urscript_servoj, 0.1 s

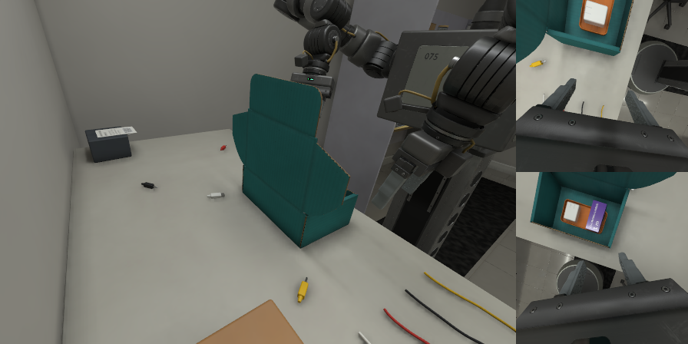R joints 119 32 -108 126 -64 2 -29, 488 -161 986, 28 19 -94, 55 -83 0, 59. L joints 115 28 -117 105 -56 20 -98, 526 154 945, 2 -24 -97, -100 -6 0, 90. Torso joints 660. Base. Camera 929 327 1159, -47 -75 -47, -86 50 6
servoj([2.0844, 0.5565, -1.8897, 2.1920, -1.1168, 0.0334, -0.5126]) # right
rq_move(118) # right
servoj([2.0114, 0.4950, -2.0471, 1.8335, -0.9697, 0.3498, -1.7021]) # left
rq_move(46) # left
set_torso([0.660])
set_base([0.000, 0.000, 0.0000])

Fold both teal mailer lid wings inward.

servoj([2.0821, 0.5527, -1.8900, 2.1853, -1.1164, 0.0347, -0.5157]) # right
servoj([2.0109, 0.4971, -2.0483, 1.8317, -0.9696, 0.3509, -1.7051]) # left
set_base([-0.001, 0.000, -0.0062])
